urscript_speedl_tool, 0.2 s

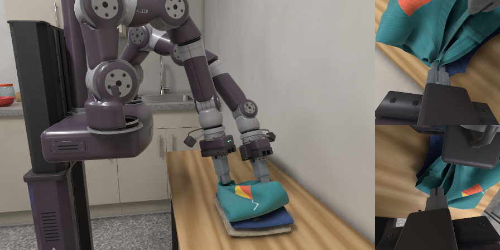R 103 333 712, 21 95 -22, 66 -31 -69, 3. L 223 351 729, 20 88 -43, -37 47 80, 5. Base. Camera 421, 0 23 97, 100 1 0

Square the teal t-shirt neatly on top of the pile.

speedl(in_tool([0.004, 0.001, 0.003, 0.03, -0.01, 0.04]), a=5) # right
rq_move(246) # right
speedl(in_tool([0.000, 0.000, 0.000, -0.02, -0.01, 0.01]), a=5) # left
rq_move(255) # left
set_base([0.000, 0.000, 0.00])
